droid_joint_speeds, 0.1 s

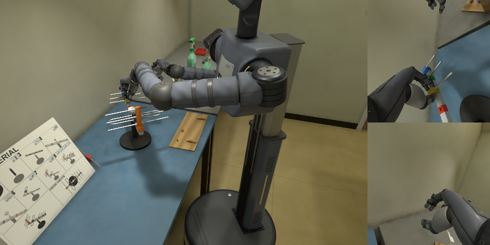R joints -36 28 26 134 -37 -77 91, 314 -576 203, 40 -58 -71, 0 -77 64, 28, tips 14 25 125, 23 68 126, 6 68 125, -10 40 66, -22 39 60. L joints 79 -18 -93 68 53 -51 9, 489 -302 188, 38 3 -92, -16 99 -3, 13, tips 15 -31 125, 24 -58 126, 6 -59 126, -10 -43 56, -22 -42 51. Torso joints 751. Camera 493 863 792, -20 -81 -55, -97 24 0

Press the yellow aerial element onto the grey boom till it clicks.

[0.04, 0.09, 0.03, 0.05, 0.14, -0.04, -0.13, 0.71, 0.000, 0.000, 0.000, 0.000, 0.000, 0.000, 0.000, 0.000, 0.000, 0.000, 0.000, 0.000, 0.000, 0.000, 0.000, 0.04, 0.00, 0.04, 0.01, 0.04, -0.03, -0.03, 0.82, -0.002, 0.012, 0.001, -0.002, -0.014, 0.002, 0.001, -0.013, 0.000, 0.000, 0.000, 0.000, 0.000, 0.000, 0.000, 0.001]
